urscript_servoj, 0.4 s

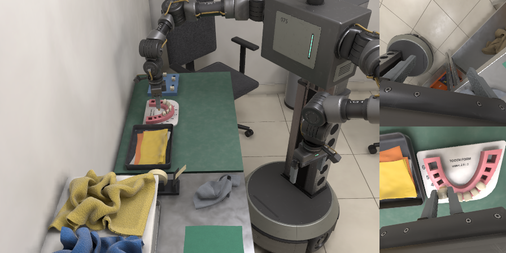R joints 86 48 -105 85 -72 -1 -24, 536 -412 101, 0 0 -100, -49 -87 0, 21. L joints 100 52 -120 132 -69 -9 -112, 379 328 148, 0 -1 -100, 99 -14 0, 108. Torso joints 763. Base. Camera 1190 850 1096, -42 -65 -63, -82 58 -5
servoj([1.4937, 0.8415, -1.8270, 1.4810, -1.2560, -0.0239, -0.4114]) # right
rq_move(207) # right
servoj([1.7476, 0.9018, -2.0869, 2.2972, -1.2075, -0.1571, -1.9480]) # left
rq_move(5) # left
set_torso([0.763])
set_base([0.000, 0.000, 0.0000])

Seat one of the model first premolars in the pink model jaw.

servoj([1.4730, 0.8114, -1.8651, 1.4544, -1.1991, -0.0308, -0.6832]) # right
rq_move(254) # right
servoj([1.7472, 0.9027, -2.0870, 2.2959, -1.2069, -0.1566, -1.9502]) # left
set_base([0.000, 0.000, 0.0005])
